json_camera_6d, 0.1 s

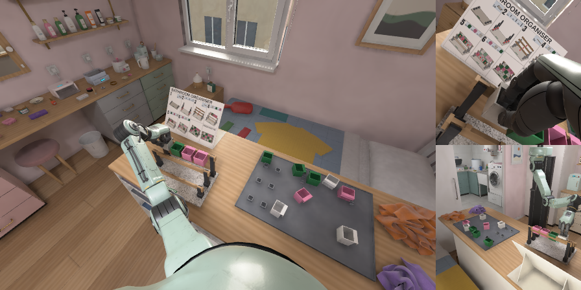R -285 -9 890, 5 59 80, 46 -73 51, 0, tips 20 48 148, 31 64 150, 8 66 149, -13 52 67. Base. Camera 845, 0 -68 -73
{"arm": {"position": [-0.285, -0.009, 0.890], "rotation": [-0.886, -0.345, 0.310, 0.461, -0.728, 0.507], "gripper": 0.000, "thumb": [0.020, 0.048, 0.148], "index": [0.031, 0.064, 0.150], "middle": [0.008, 0.066, 0.149], "ring": [-0.013, 0.052, 0.067]}, "base": [0.000, 0.000, 0.000]}

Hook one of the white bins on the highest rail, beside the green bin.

{"arm": {"position": [-0.284, -0.006, 0.896], "rotation": [-0.887, -0.345, 0.306, 0.458, -0.735, 0.499], "gripper": 0.000, "thumb": [0.021, 0.060, 0.144], "index": [0.030, 0.058, 0.148], "middle": [0.007, 0.060, 0.147], "ring": [-0.013, 0.052, 0.067]}, "base": [0.000, 0.000, 0.000]}
